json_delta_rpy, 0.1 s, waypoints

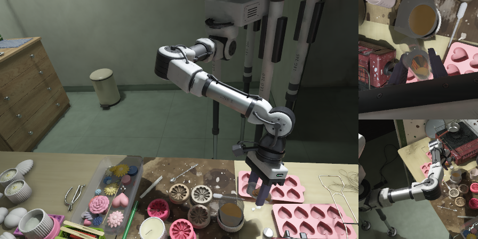R 587 477 105, 38 9 -92, -35 -91 -23, 37. Camera 930 678 682, -42 -67 -61, -79 60 -11

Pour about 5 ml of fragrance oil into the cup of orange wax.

{"arm": {"position": {"x": 1.5, "y": 16.7, "z": -0.6}, "rotation": {"roll": 1.8, "pitch": 2.3, "yaw": 0.3}, "grip": 0.28}}
